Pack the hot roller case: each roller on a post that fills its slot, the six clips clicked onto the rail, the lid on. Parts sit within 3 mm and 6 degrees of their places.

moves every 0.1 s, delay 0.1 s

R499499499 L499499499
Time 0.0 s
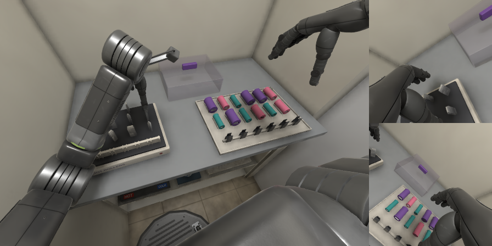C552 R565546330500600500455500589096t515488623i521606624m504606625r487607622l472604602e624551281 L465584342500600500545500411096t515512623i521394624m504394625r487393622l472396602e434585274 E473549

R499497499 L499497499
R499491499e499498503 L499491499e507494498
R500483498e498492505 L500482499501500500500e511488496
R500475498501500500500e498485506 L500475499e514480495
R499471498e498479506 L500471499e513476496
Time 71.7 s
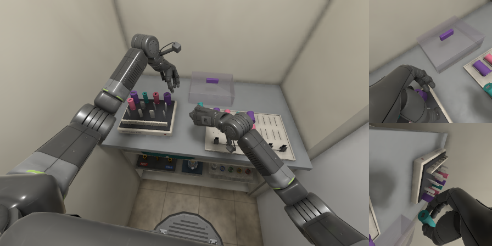C551 R516619362504539592402519497018t515532623i523566625m506564624r490542556l478542551e582614262 L489605386524591466469474409040t515481624i523426626m506426625r490460566l479461559e435581315 E509551

R477480499518493493500e491503502 L515479482489515487500
R478480500518493494500 L516479482489515487500
R478481500517493494500 L515479482490514488500
R482484500514495495500 L513483485492511490500
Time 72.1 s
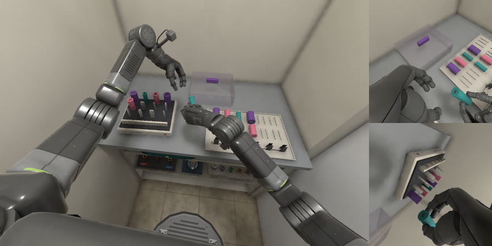C551 R507611362498517599404529493018t515532623i523566625m506564624r490542556l478542551e579614263 L495597379530580448447469421040t515481624i523426626m506426625r490460566l479461559e439577317 E509551

R490490499508497497500 L507490491495507495500
R497496499503499499500
hold
hold
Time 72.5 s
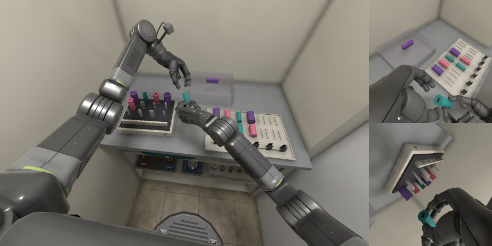C551 R503607362495507600406533493018t515532623i523566625m506564624r490542556l478542551e579614263 L497593376530575441439468428040t515481624i523426626m506426625r490460566l479461559e441575318 E509551

L503508494500499499500t500497500i500504500m500503500
L505516489499499498500i500502500m500501500
L506519486t501489498i500506499m500505499r500500499l500499499
L505513488t500496500i500503500m500504500r500500501l501500500
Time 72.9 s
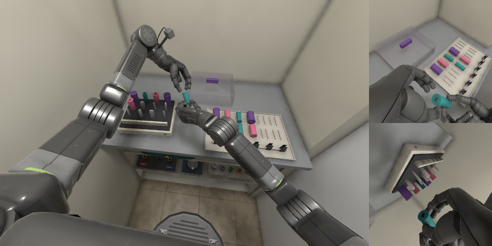C551 R503607362495507600406533493018t515532623i523566625m506564624r490542556l478542551e579614263 L499598373532574441439468428033t515477624i523429626m506428625r490460565l479461559e440580316 E509551

L503507492t500493499i500505499m500504499r500500499
Lt499502501i501500500m500501500r500500501l500500501
Rt503519493m500492498r500501500
Lt500500501i500501501m500501501
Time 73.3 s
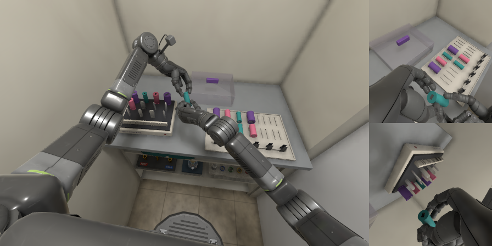C551 R503607362495507600406533493018t515532623i523566625m506564624r490542556l478542551e579614264 L499600371532574441439468428027t515474624i524432625m506431625r490460566l479461560e440583315 E509551

Rt504521492i499486496m499490497 Lt500496500i500504500m500504500
Lt500495500i500505500m500504500
Lt500495500i500506500m500505500
Lt500496500i500501500m500504500
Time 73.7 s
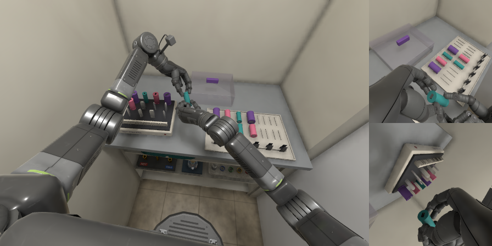C551 R503607362495507600406533493017t516532623i524566625m505564625r490543556l478542551e579614264 L499600371532574441439468428020t515471625i524435626m506435625r490460566l478461560e440582315 E509551

Lt500496499i499503499m500502499
Lt501486495i498507497m500505497r500500498l501500498
Lt502477491i498512496m500510495r500500497
Rt502517495i498489497m500493497 Lt503476491i498513496m500511496l501500497
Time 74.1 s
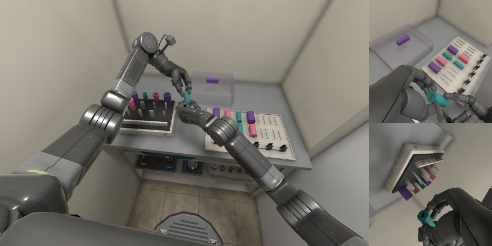C551 R503607362495507600406533493017t516532623i524566625m505563625r490543556l478542551e579614264 L499600371532574440439468428017t515468624i524436625m506436625r490460565l479461558e440582315 E509551

Rt501506498i499496499m500498499 Lm499511496r500500497
R501500498t500499500i500501500m500501500 Lr500500497l501500497
Rt500499500i500501500m500502500 Lr500500497
R501501497m500501500 L500498500t503477491r500500497l500500498
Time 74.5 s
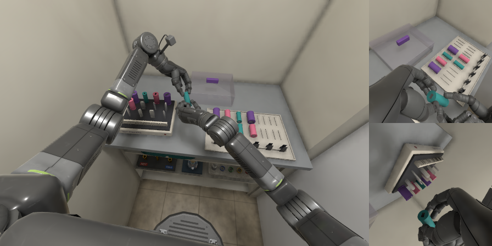C551 R503607362495507600406533493021t515530623i524567625m505565625r490543556l478542551e579614263 L499600371532574441439468428017t515468624i524436625m505436625r490460561l479461555e440583315 E509551

R502502494 L499494502r500500497l500500498
R503504489t500497500i500503500m500503500 L497490506
R505508485t500491500i500507499m500507500r500500503l500499501 L494483510r500499498l500499498
R507511484499501500500t500494501i500504500m501504501r500500504l501497503 L491481514501501500500
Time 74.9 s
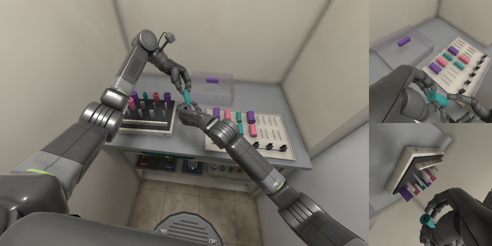C551 R504609359495507600406533493027t515527623i524570625m505568625r490543556l478541551e580616260 L498597373532574440439468428016t515468624i524436625m505436625r491460558l479460553e441579316 E509551

R512511493494502502500t500492501i500506500m501507501r500499503l501498505 L487487513505505501500
R518509504488504504500t500494500m501506500r500498506 L483497510510510501500t502477491i498514495r499499499l500499499
R522508513485506506500t500495500r500499504 L480505507514513501500
R523509515483507506500t500497500r500500503l500500502 L479506506515515501500
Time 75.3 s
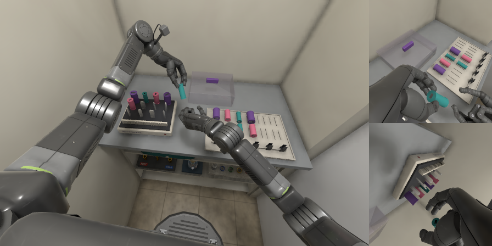C551 R509613359498517599405529493040t515520624i524576625m506575625r490541562l479539556e582616259 L493595378527578444433473431016t515468624i524436625m505436625r490459557l478459552e440574319 E509551

R522510515483507506500m500501500r500500502l500500502 L478506506514515501500r500499499l500499499
R523508515483506507500 L479506505514515501500
R523509515483506507500l500500502e502491513 L479506505514514501500
R524509515484506506500r500499501 L479506505514514502500
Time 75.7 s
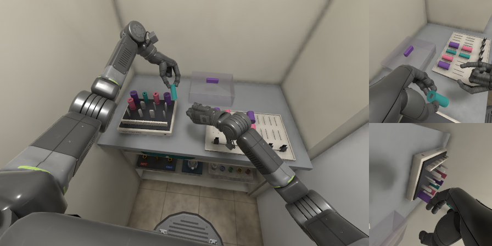C551 R519619365504540591402519496044t515518624i524576625m506576625r490541565l478539558e585612264 L484598381515589457420486442016t515468624i524436625m505436625r490458556l478458551e436574318 E509551

R523509515483507506500 L479506505514515502500
R523509515483507506500r500499501l501500501 L479506505514515501500
R523509516483506506500 L479506505514515501500
R523509516484506506500 L479506505514514501500
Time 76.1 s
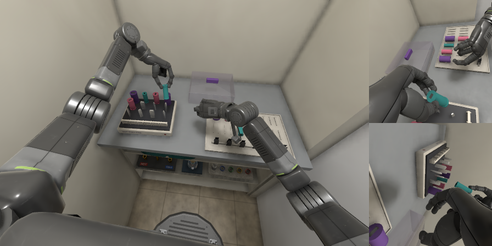C551 R527623371508560580401511501044t515518624i524576625m506576625r490540566l479539559e585608269 L475601384506596472410493457016t515468624i524436625m505436625r490458556l478458551e432574318 E509551

R523509515484506506500 L478506505514514501500
R523509515484507506500 L478507505515514501500
R524509516483507506500 L478507505515514501500
R523511515484506506500 L478510505514514501500
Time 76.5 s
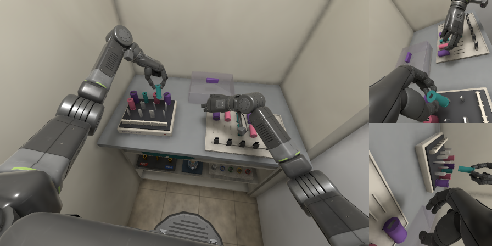C551 R535627376508574567400505507044t515518624i524576625m506576625r490540566l479539560e585604274 L468604387502599488404498471016t515468624i524436625m505436625r490458556l478458551e428575316 E509551

R518518511488505505500 L480517503510511501500t501478492r500499500
R511523507492503503500 L483522502506507501500
R505518502 L491518500503503501500
R503507500
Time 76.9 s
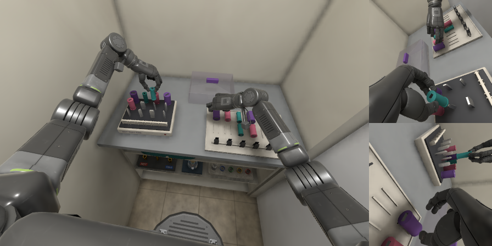C551 R541636380507584554401501512044t515518624i524576625m506576625r490540566l479539560e582600279 L460612389500600500401500483016t514468624i524437625m505436625r490457556l478458551e424578314 E509551

L500500499
hold
hold
hold
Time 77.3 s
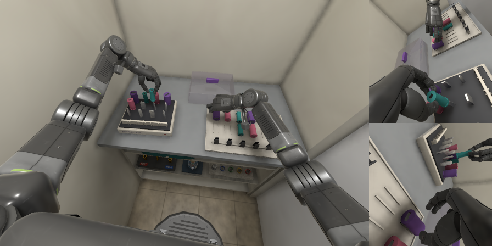C551 R541636380507584554401501512044t515518624i524576625m506576625r490540566l479539560e582600279 L460612389500600500401500483016t514468624i524437625m505436625r490457556l478458551e424578314 E509551

hold
R500499499e489505500
Re480510499
Re474513498
Re474511499
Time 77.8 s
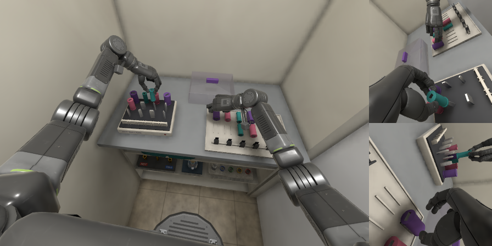C551 R541636380507584554401500512044t515518624i524576625m506576625r490540566l479539560e577603279 L460612389500600500401500483016t514468624i524437625m505436625r490457556l478458551e424578314 E509551

Re473509500
Re472507501
Re475505501
R500499499500500500500
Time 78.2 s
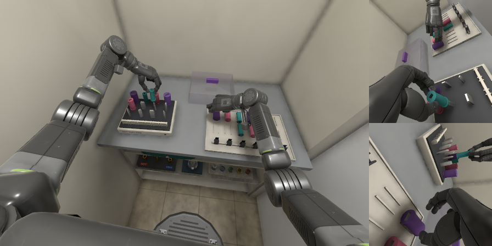C551 R541636380507584554401500512044t515518624i524576625m506576625r490540566l479539560e567606278 L460612389500600500401500483016t514468624i524437625m505436625r490457556l478458551e424578314 E509551

hold
hold
Lt503477492m501511495
hold
R501499499
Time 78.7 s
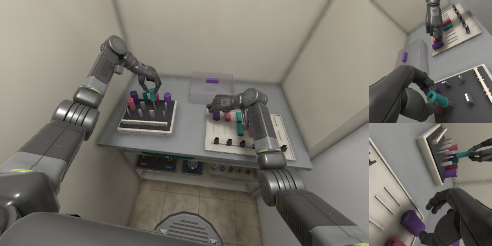C551 R541636380507584554401500512044t515518624i524576625m506576625r490540566l479539560e566607278 L460612389500600500401500483017t514468624i524437625m506436625r490457556l478458551e424578314 E509551

R501509502e503498503 L499502497500500498500
R502521505500500501500e505496504 L498507496500499496500
R502528505e503496504 L498510496500499496500
R502525503 L500509498
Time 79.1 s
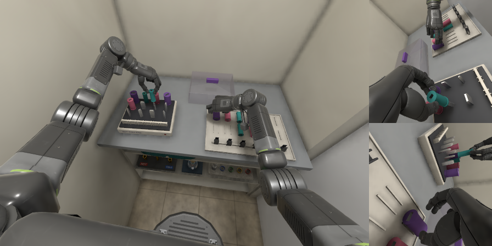C551 R541641381507584554401500512044t515518624i524576625m506576625r490540566l479539560e567606279 L460614389503600500402503483017t514469624i524437625m507436625r490457556l478458551e423580313 E509551

R501517500 L501507499
R501511499t500501500i500498500m500499500 L501509498
Rt500505500i500495500m500495500 L501514498
R500501499 L501519498
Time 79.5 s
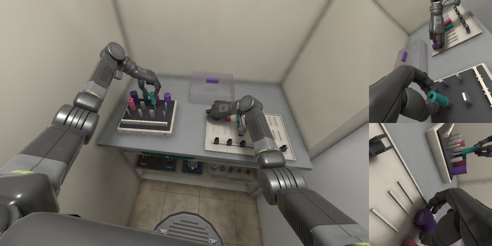C551 R541648382507584554401500512042t515518624i524575625m506576625r490540566l479539560e566606279 L460618389504600500402504483017t514469624i524437625m507436625r490457556l478458551e424581312 E509551

Rt500504500i500495500m500495500 L501523499
Rt500499500i500495500m500496500 L501524499
Ri500498500m500495500 L501520499
Rt501507499i499498499m500498499 L501514498t503479493i498510497m499509496
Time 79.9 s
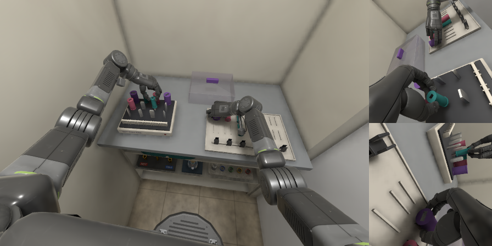C551 R541648382506584554401500512035t515520624i524570625m506570625r490540566l479539560e566606279 L460627389504600500402504483017t514469624i524437625m507436625r490457556l478458551e425583312 E509551

Rt502519496i499494498m500495498r500500497l500500498 L500506498t501491498i499504499m500504499
R501498498t502528492i498490497m499491496 Lt500501500i500499500m501500500
R501488498i499488497m499489496r500500497l501500497 L499499498t500501500m500499500
R500475498i498487497m499488496r500500497l501501497 L499497498i500501500m500501500
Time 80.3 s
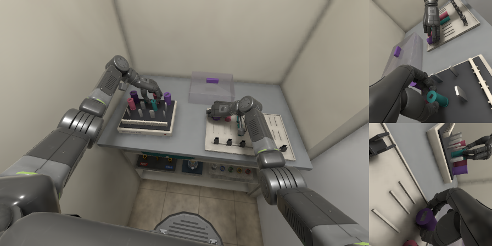C551 R541648382506584554401500512032t515523624i524570625m506570625r490540563l479539558e566606279 L460629389504600500402504483019t514470624i524436625m507435625r490457556l478458551e426584312 E509551

R496465494504499499500t502524493r500500497e515501496 L501486497499499500500i500501500m500500499
R490464489508497497500r500500497l500500498e524504490 L504471496497498500500t500503500i500498500m500498500
R484470481512495496500i499487497r500500497l500500498e529507483 L513465492493495500500t500511500i500491500m500491500r500502502l500501501
R480475478514493496500e527507481 L524468488488491500500t501517499i499485499m500485500r500501504l501502505
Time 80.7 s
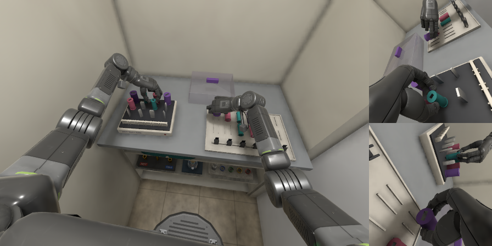C551 R539636380507580559401502510031t515523624i523570625m506570625r490540560l479540555e574607275 L460623388504600498402503481023t514472624i524434625m507433625r490457556l478458551e425582312 E509551

R478480476515493496500r500501497l500501498e521509480 L532476485484488500500t501511500i499490500m500490500r500503505l500502504
R478482477516492495500 L534479485482486499500m500496500r500501507l501502504e512494506
R478482477516492495500 L533481485482486499500t500499500m500501500l501501504
R477481477516492495500r500501499l500501499 L532481484482486499500t500499500l501500504
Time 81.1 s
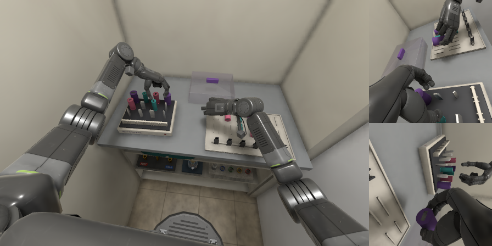C551 R532629373506569572400506503031t515523624i524570625m506570625r490541557l479540553e579610270 L470615383505598481405499468048t515485624i523422625m507421625r490460562l478461555e428581314 E509551

R477481477516493495500 L532481484482487499500r500500502
R478481476516493495500 L532480484482487499500
R479481477516493495500t501524493r499501499l500501499 L532481484482487499500l500500501
R479482477516493495500 L532481484482486500500
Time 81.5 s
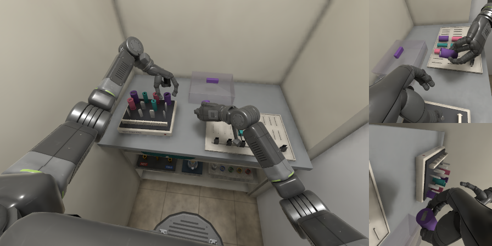C551 R522621364502550587401514494031t515523624i524570625m506570625r490542557l478541552e581615261 L483607376513590458413490452047t515484624i523422625m507422625r490460566l479461559e434580316 E509551

R478482478516493495500 L532482484482486500500
R478482478516492495500 L532482484483487499500
R478481478516492495500e499506488 L531482483483487499500
R479482478516493495500 L530482483483487499500
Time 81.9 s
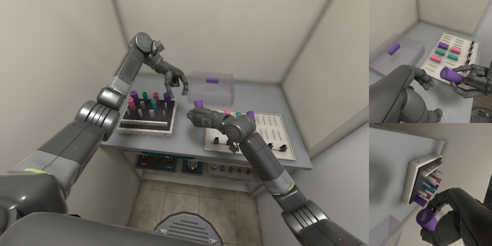C551 R513614357496531595403522489031t514523624i524570625m506570625r490542556l478542551e581617256 L496601370522578442422478441047t515484624i523422625m507422625r490460566l479461560e440580316 E509551

R485486484511495497500 L521487488487490500500e506499501
L511493493
hold
hold
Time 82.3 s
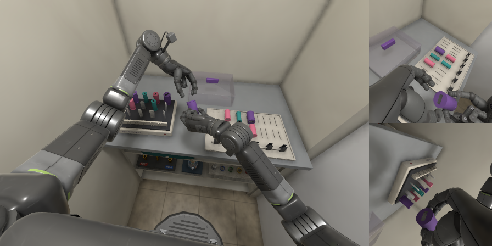C551 R508609352491519598405527486031t514523624i524570625m506570625r490542556l478542551e580618254 L503596366529569434429469437047t515484624i523422625m507422625r490460566l479461560e441580316 E509551

hold
R500499499 L504506492499501499500t500499500i500501500
L507513486498501499500t500493500i500503500m500503500r500500499l500500499
L508516483t500498500i500502500m500502500r499500500l500501500
